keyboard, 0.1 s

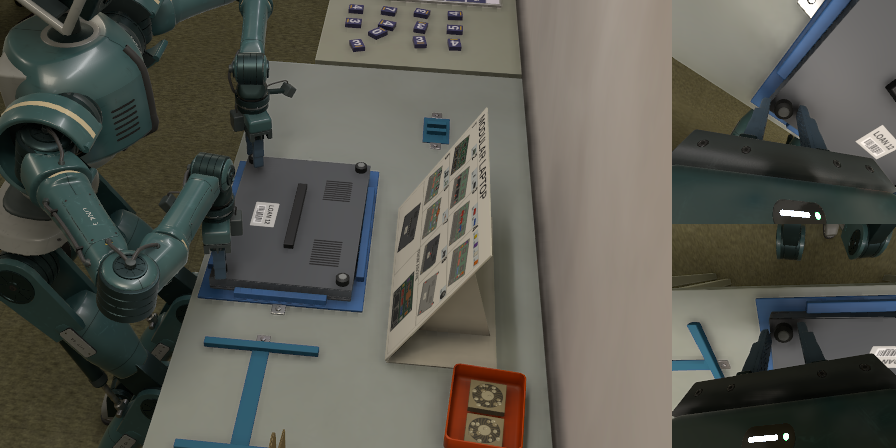R -190 1173 1287, 1 100 0, -10 0 100, 37. L -149 1174 1628, 0 100 0, 35 0 -94, 38. Base. Camera 1220, 1 64 77, 100 -2 0

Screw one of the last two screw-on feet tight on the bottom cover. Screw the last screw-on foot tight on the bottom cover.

R> q13 L> q12
